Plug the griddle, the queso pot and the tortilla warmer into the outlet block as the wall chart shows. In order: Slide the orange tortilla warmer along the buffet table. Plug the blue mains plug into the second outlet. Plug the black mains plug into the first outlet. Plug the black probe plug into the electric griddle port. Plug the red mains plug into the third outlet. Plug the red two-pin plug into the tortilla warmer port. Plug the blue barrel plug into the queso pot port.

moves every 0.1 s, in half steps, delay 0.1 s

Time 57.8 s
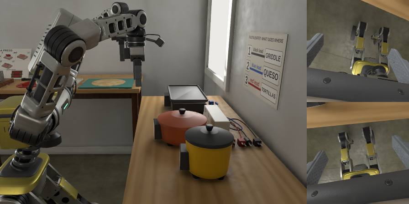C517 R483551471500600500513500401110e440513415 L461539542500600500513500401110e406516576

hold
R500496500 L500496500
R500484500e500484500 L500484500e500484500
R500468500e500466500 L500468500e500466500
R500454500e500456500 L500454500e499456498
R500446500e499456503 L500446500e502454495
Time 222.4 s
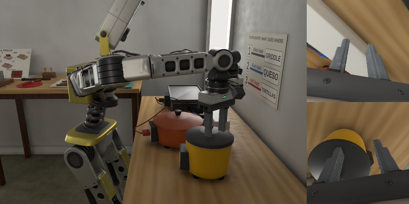C517 R543579420501600499421500439052e472530414 L590593540502600503557501418030e537546588

L537532613503478505500e495506545
L532530616503478505500
L526530618503478505500
L518530620502480504500
L512530621502480504500
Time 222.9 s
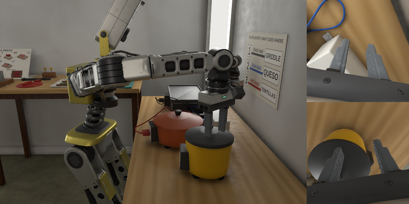C517 R544579420501600499421500439052e472531414 L598602572496600504572506431030e535549600

L506530622503480505500
L499530621504480505500
L492528622504480505500e483506544
L488524622504480505500e482502540
L484522617504480505500
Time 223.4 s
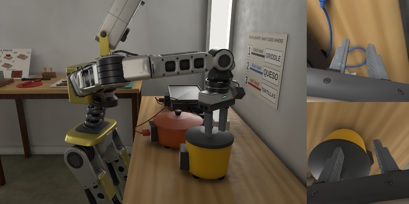C517 R544578420501600499421500439052e472530414 L597609605491599506583511446030e531552612

L478522606504482503500
L483516579502486504500
L489508550501492502500
L494504521
hold
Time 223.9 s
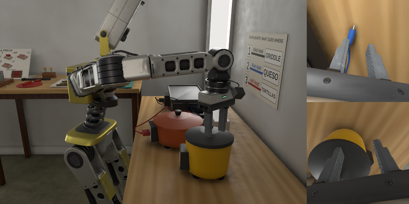C517 R543579420501600499421500439052e472530414 L593613623488599506588514455030e528554618

hold
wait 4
L498498501
hold
R498500501 L500500500
hold
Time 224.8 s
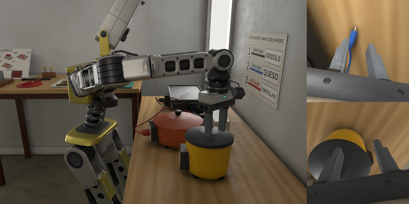C517 R543579420501600499421500439052e471530414 L593613623488599506588514455030e527554618

L500502500
L496510502500504500500
L493520503501510502500
L488534508501518502500
L486546509500520500500
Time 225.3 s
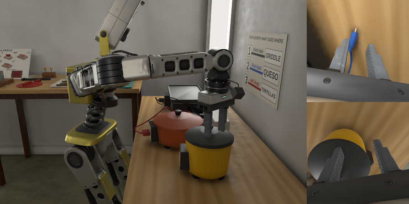C517 R543579420501600499421500439052e471530413 L592616624487599507586514451030e526556620

L489548510500514500500
L492540506500508500500
L496528502
L498516501
L500508500
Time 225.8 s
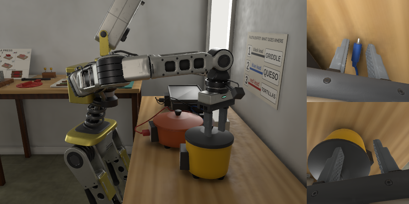C517 R543579420501600499421500439052e471530413 L589626625488599508581514443030e525560622

hold
hold
R500500500500500500478 L500500500500500500470
hold
hold
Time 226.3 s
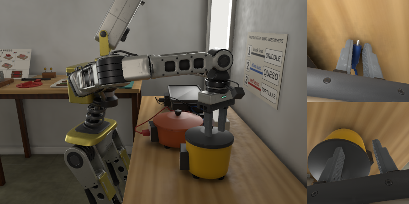C517 R543579420501600499421500439030e471530413 L589626625488599508581514443013e525560622

hold
R501498502 L500498500
R502492517504494498500 L500492500
R501484539509488496500 L499482498
R503472574516476492500 L503468488499502498500
R503460603525464488500 L508456471498504496500
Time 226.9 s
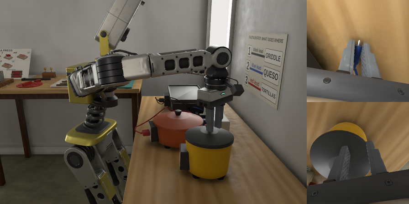C517 R544575429504600506427507432030e471530413 L589623624489599508581514442012e524558623

R503456616531456482500 L518456440494508492500e500476500
R502456615534452479500 L526460412491514486500e506476495
R502456610534452474500e496504497 L528460388489518483500
R503458607533452471500 L524458380487520482500
R504456605533454466500 L517454376484520481500
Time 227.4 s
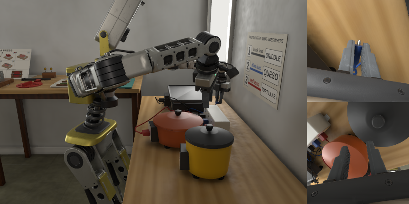C517 R544563459514591538466541415030e471530413 L596611600502600501573499432012e526553621

R502458606532454465500 L511450377483520479500
R503454607530458461500 L503446378483520479500
R503450612528460457500e513514505 L495442380483520479500
R502448615526464458500e521508512 L487438382484520481500
R502452610522470463500 L480434385484520481500
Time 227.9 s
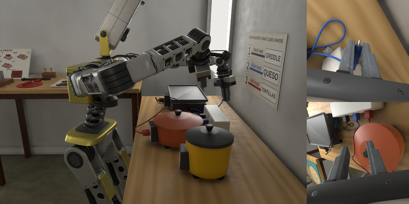C517 R545550489523570568518565426030e475535414 L596596568520597485557476421012e527550619

R503464583516482472500 L470434388481520480500
R501478553510490484500 L463432391480520481500
R499488525505496493500 L454430396481520483500e502482495
L446430402482520482500
L437428406481520480500
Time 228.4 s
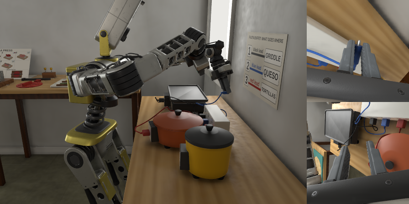C517 R545545502525561575535567434030e478536417 L585578539532588465535454418012e528546617

R501500497500500500500 L430428412480522481500
L422430418481522483500
R500500500 L416432423481522483500e500480496
L411436432481522485500
L414442442482522486500
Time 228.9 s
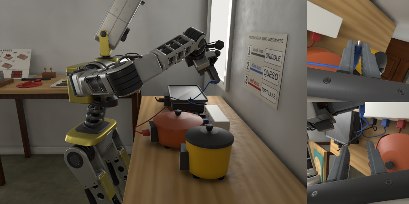C517 R545545501525560575535567435030e478536417 L564559518536574443510437423012e528542615

L433458459486518489500
L456472474490512494500
L479486488
L494496496497500499500
hold
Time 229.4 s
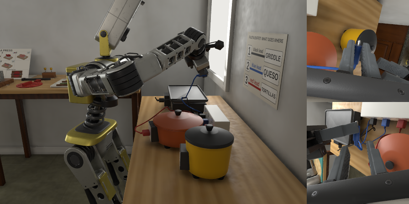C517 R545545502525561575535567434030e478536417 L553552511535567435499431428012e529540614

hold
hold
R503506505
R504512513
R508522525
R509528533
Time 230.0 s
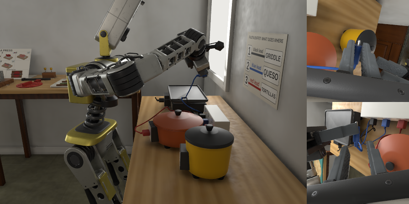C517 R546546504525560575535567435030e480537418 L553553511535567435499431428012e529541615

R510528535
R510526531
R508518521
R504510513
R503504505
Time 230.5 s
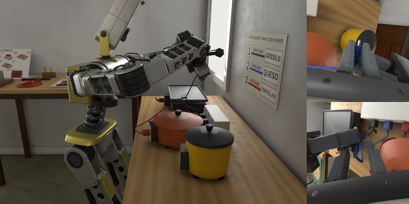C517 R548553511525561575535567434030e484538421 L553553511535567435499431428012e529541615

hold
hold
hold
R500500500501500502471
hold
R500500500500500500500
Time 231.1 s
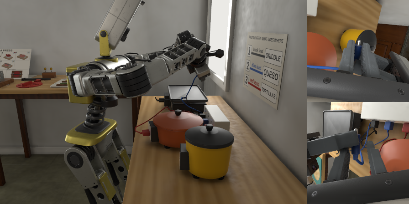C517 R548553512525560576534568435015e484538422 L553553511535567435499431428013e529541615

hold
hold
hold
L499500498501500502518
hold
L500500500500500500500
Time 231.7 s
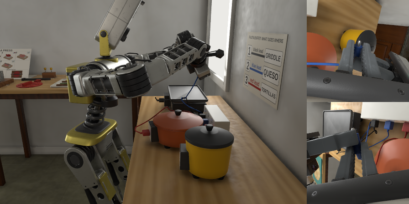C517 R548553512525560576534567435013e484538421 L553552511535567435499431428028e529540614

L500502500
L499496503
L495488509500502500500
R497502493498500501500 L491478509503506496500
R491508486496502502500 L490470503506510495500
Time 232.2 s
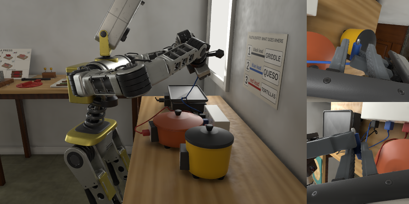C517 R548553512525560576534567435013e484538421 L553551512535567435498431428031e528540615

R483520470490502503500e479488484 L495474480509516491500
R473534453482504504500 L504490449512524488500
R464542440478506506500 L511506430514528487500
R459544433477506507500 L512514425514528487500e522490431
R458544432477506507500 L510514437510522488500
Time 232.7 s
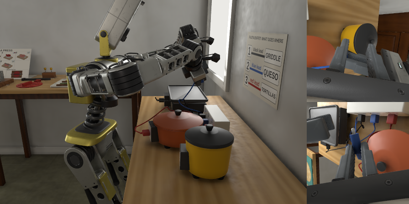C517 R542561501526571566529559425013e476536415 L553548502528571435477440424031e533536602

R459540433477508507500 L506510457507514492500
R466534443478508506500 L502506477505508496500
R477522458485504505500 L502502490
R488512475490502503500
hold
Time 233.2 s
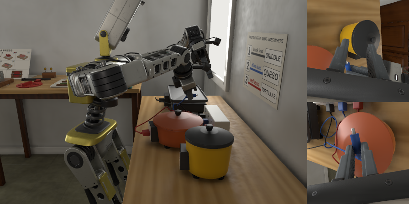C517 R533570488525581552522548415013e468536410 L554550494526573436467445424031e534536596

hold
hold
hold
hold
hold
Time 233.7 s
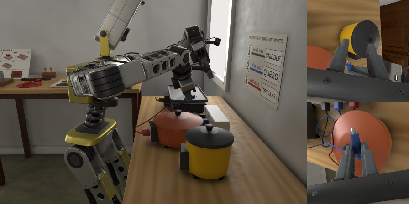C517 R533571487525582551522546414013e467536409 L554550494526573436467445424031e534536596

R499500494
R497502490498500501500
R493504486496502500500
R489508481492502502500
R486510476492504502500
R485510474492504502500
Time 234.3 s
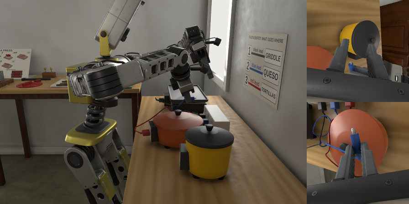C517 R531572484525584547520543412013e465536408 L554550494526573436467445424031e534536596

R486510476490504503500
R489510477490502503500
R491508482494502501500
R494504487
Re496494500
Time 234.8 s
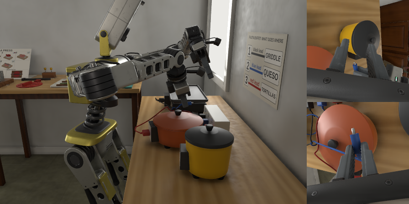C517 R528575479526587542517538409013e462537407 L555550494526573436467445424031e534536596

R500498496498500501500
hold
hold
R499502494497500499500 L499506485503504496500
R495504489496500500500 L500512469505510493500
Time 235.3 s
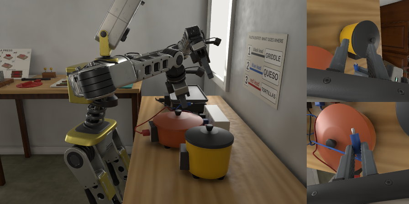C517 R527575479526587541516538409013e461536406 L555550494526573436466445424031e535536595

R488508479492502502500 L500522445510520488500
R483512470490506503500 L500530427514526484500
R479514466487506502500 L497534417515528481500
R477514462487506502500 L496534418515528481500
R475514463486508503500 L494528438511522486500e495496440
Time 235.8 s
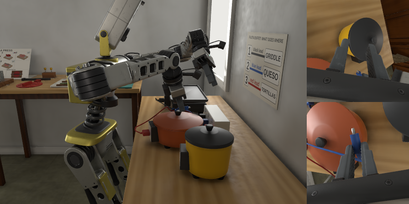C517 R523578473526591533513531406013e456537404 L554557476522577440444459428031e536536576

R475514463486508503500 L496516460506514490500
R477514467486506503500 L498506483502506495500
R479512470488506503500 L499502494501502497500
R484508477490504503500
R489506487494502501500
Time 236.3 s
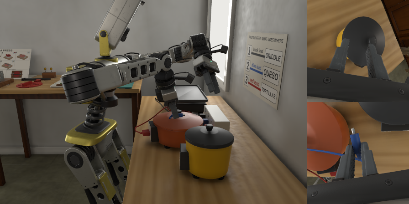C517 R517582464526594521505520402013e451537403 L554560469522578441435467431031e535536570

R495504494
hold
hold
hold
hold
R495502494498502501500 L497508488503506496500
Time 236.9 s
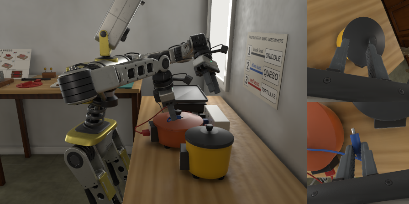C517 R516582463526595519505518402013e450538402 L554560469522578441435466431031e535536570

R488504484494506501500 L492516470506512490500
R477508471487508502500 L484530443512522483500
R469512459484510503500e471498494 L478538426515532477500
R464514453483512502500 L473544417517536472500
R463514456483512502500 L472542420517534472500
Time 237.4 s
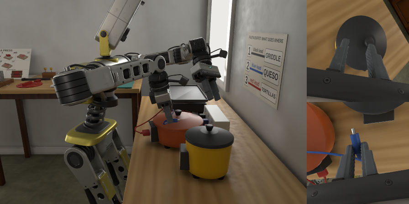C517 R511585456526596508498509400013e443538401 L550567456522580445420483443031e531537554

R471510467486510503500 L477530438514526478500
R483506479490506503500 L484520463508516485500
R493502490 L495510485
L497504495501502497500
hold
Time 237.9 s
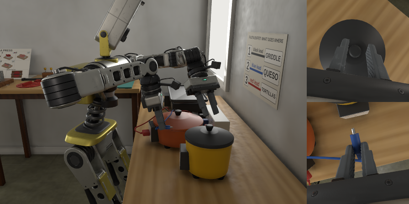C517 R505587449525597498492500400013e440540400 L546573444525582448410500457031e527538544

R500500500
R500502500 L501500502500500500516
R502510499 L503508501
R504520498 L504522500e503504501
R506538499 L506540499499498503500
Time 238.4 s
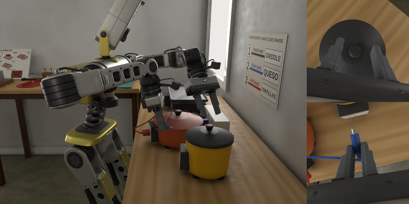C517 R506588449525597498492500400013e440540400 L546575444525582448410501457047e527539544

R511556499 L504552500
R513568498499500498500 L503552501
R513570498 L502540499
R513568498 L500528500
R512564497 L499522498
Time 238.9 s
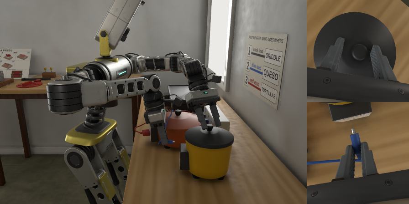C517 R509604449525597498492500400013e443545400 L547586444525582448410499456046e528545545

R510554497 L500520500
R509542496e515506504 L500522500
R507526497
R505514497
hold
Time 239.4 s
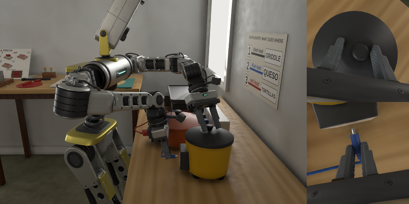C517 R511615449526597498492500400013e446547401 L547586444525581446410499456046e528545545

hold
hold
R507500497 L499522498506500499460
R512500497 L499522498506500499460
R516502497 L505524502504500500470
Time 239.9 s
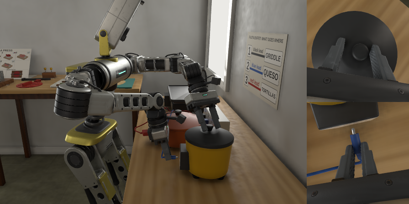C517 R511615449526597498492500400013e447547401 L546586444525581447410499457026e528545545

R517502498 L508524503
hold
hold
R508502498
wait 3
R514502497500498496500
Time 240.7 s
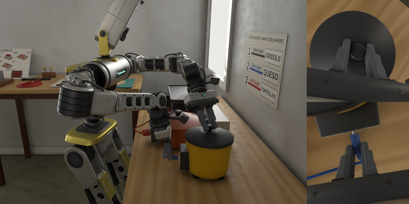C517 R513615449525597498492500400013e449547401 L546586444525581446410499457026e528545545

R519502498499498494500 L506526504
R521502497499500494500
R521500497499500494500
R514500497501498497500
R505498497501498502500 L508524503
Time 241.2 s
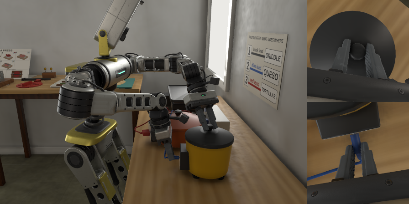C517 R514616448527596498492500400013e449547401 L546586444525580446410499457026e528545545

R504500498
R504500498500500500500
hold
hold
R511500499498500496500 L506524504
R517502498498502492500 L506526504
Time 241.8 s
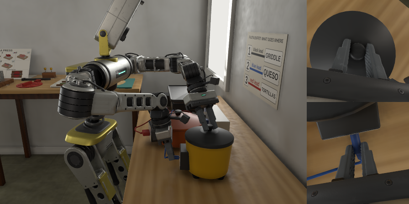C517 R514615448526597498492500400013e449547401 L546586444525580446410499457026e528545545

R519502498499502489500
R519502498501498488500
R518502496499494494500 L504526503
R516500497500494500500
R516498497500498504500
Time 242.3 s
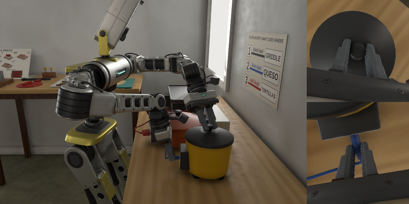C517 R515616448528596498494500400013e448548401 L546586444525580446410499457026e528545545

R517498498500504504500
R518500500499508498500 L504528503
R518502500499508489500
R519504498499502485500
R521504497500496487500
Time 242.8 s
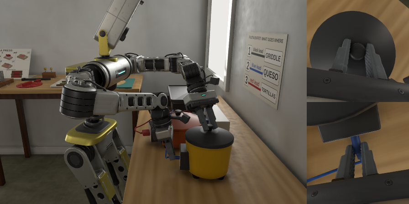C517 R515616449528596496489499401013e449548401 L546586444525580446410499457026e528545545

R521502497501494493500
R519500498500496500500
R510500497500498504500 L505526502
R499500498500500504500 L508526503
R497500499 L508524503
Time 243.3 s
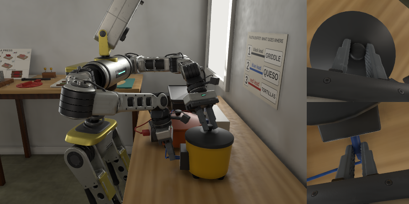C517 R515615448526597497491499400013e450547401 L546586444525580446410499457026e528545545

hold
hold
R498500501501500502518
hold
hold
hold
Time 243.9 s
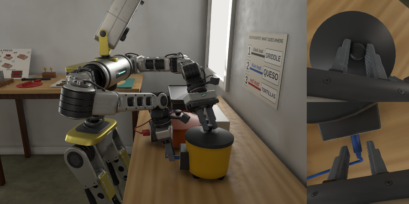C517 R514615449526597497491500400031e449547401 L546586444525580446410499457026e528545545

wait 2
R501498497 L508520503
R501490497500500500500 L508510503
R500488500 L508504503
R500494500
hold
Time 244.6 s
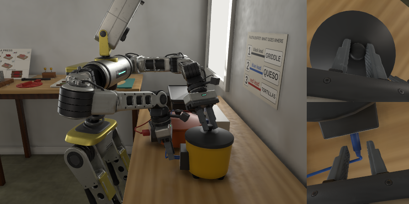C517 R514613449526597497491500400031e448547401 L546586444525581447410499457026e528545545

R502502499
hold
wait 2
R502504499
hold
hold
